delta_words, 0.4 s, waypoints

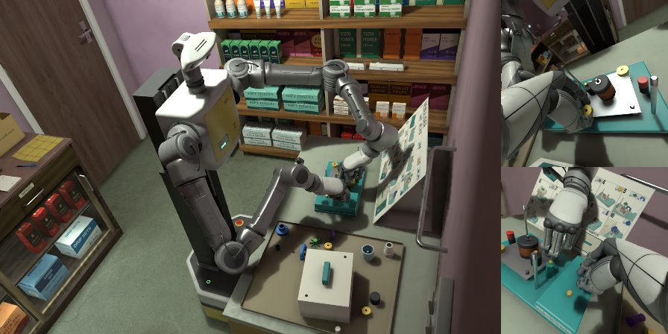R 124 1106 1057, 15 95 26, 98 -11 -15, 5, tips 17 40 134, 26 61 136, 7 62 135, -11 43 71. L 193 1118 1145, -1 100 0, 100 1 8, 22, tips 16 -32 134, 25 -70 135, 7 -69 135, -11 -43 65. Base. Camera 1168, -12 65 75, 98 18 0

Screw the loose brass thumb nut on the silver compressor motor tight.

R left 1 down 17 away 1 tipaway 1 tipleft 2 open 9t500499500i500500500m500514507r500500499 L right 2 down 1 away 3 tipaway 1 ccw 48 open 1t500498499i500499500m500498500r500500500 B500500500
